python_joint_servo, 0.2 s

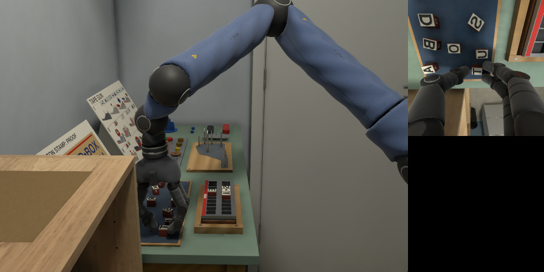R joints -30 136 24 108 -64 35 -17, 688 -455 40, -5 2 -100, -90 42 5, 26, tips 0 -25 176, 15 24 178, -15 24 178. Torso joints 381. Base. Camera 875 383 523, -32 -90 -29, -94 34 -1
arm.servo_j([-0.517, 2.382, 0.425, 1.883, -1.114, 0.611, -0.304])
arm.gripper.move(0.026)
arm.move_thumb(0.000, -0.025, 0.176)
arm.move_index(0.015, 0.024, 0.178)
arm.move_middle(-0.015, 0.024, 0.178)
torso.move(0.381)
base.move(0.000, 0.000, 0.000)

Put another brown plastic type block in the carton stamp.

arm.servo_j([-0.518, 2.380, 0.425, 1.886, -1.111, 0.607, -0.302])
arm.gripper.move(0.027)
